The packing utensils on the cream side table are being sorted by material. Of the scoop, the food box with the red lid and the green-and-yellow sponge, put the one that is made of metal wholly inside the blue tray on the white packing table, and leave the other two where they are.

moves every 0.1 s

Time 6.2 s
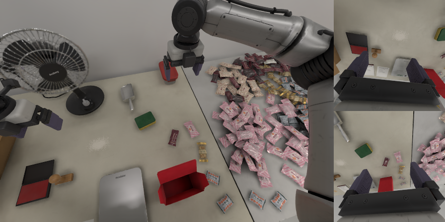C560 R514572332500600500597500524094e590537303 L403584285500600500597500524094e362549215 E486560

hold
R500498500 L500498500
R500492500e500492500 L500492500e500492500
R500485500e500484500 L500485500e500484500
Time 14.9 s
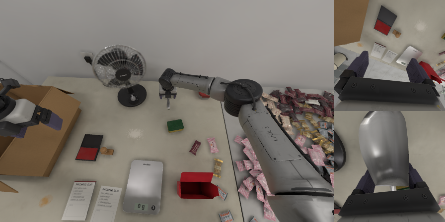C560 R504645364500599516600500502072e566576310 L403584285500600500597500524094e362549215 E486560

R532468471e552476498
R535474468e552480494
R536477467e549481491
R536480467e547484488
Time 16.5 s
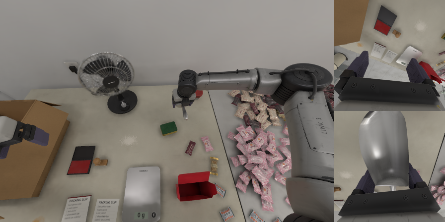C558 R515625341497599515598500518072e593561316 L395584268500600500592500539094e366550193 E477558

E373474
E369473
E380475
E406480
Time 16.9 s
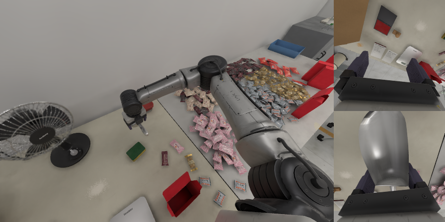C552 R455628330490599511575500567072e536564350 L391586206500600500559500581094e405552126 E446551

E441488
hold
hold
hold
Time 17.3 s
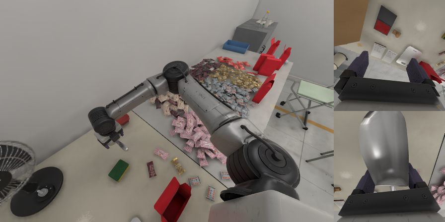C549 R436629318488599509560500580072e511565353 L398587184500600500541500591094e428553109 E434549

hold
hold
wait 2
B499498500
B498493500
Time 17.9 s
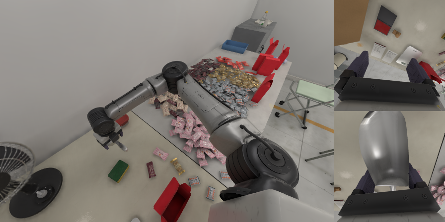C549 R435629318488599509559500580072e510565354 L398587183500600500541500591094e428553108 E434549

R501500501 B496488500
B494483499
B493477499
B492472500
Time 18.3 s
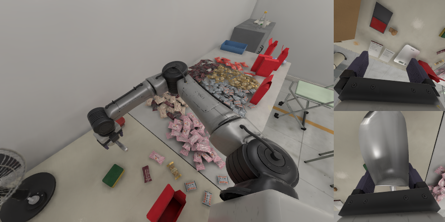C549 R436629318488599509559500580072e510565354 L398587183500600500541500591094e428553109 E434549

B490468500
B488464499
B487460499
B486455499
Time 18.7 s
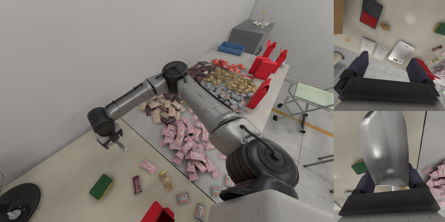C549 R436629318488599509559500580072e509565352 L398587183500600500541500591094e427553107 E434549

B485451499
B483447499
B482444499
B482441499
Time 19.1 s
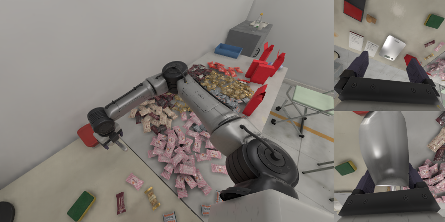C549 R436629318488599509559500580072e508565351 L398587183500600500541500591094e426553106 E434549

B481439499
B480437499
B479434499
B479432498
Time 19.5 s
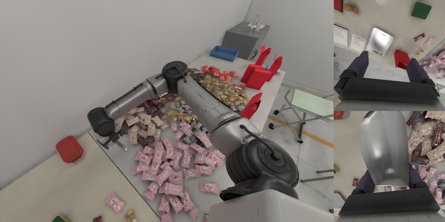C549 R436629318488599509559500580072e508565351 L398587183500600500541500591094e426553105 E434549

B479431498
B478431499
B478430499
B479430499
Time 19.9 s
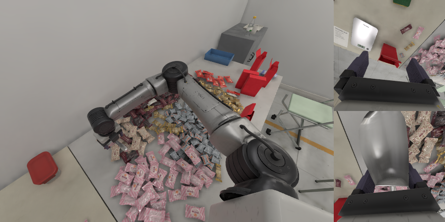C549 R436629318488599509559500580072e507565351 L398587183500600500541500591094e426553105 E434549

B479430499
B479431499
B479432498
B480433498
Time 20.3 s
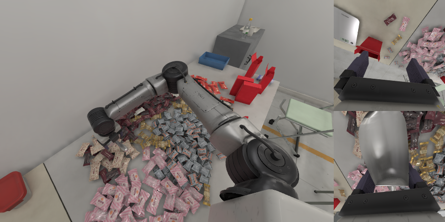C549 R436629318488599509559500580072e510565354 L398587183500600500541500591094e428553108 E434549

B481435499
B481437499
B482440499
B483443499
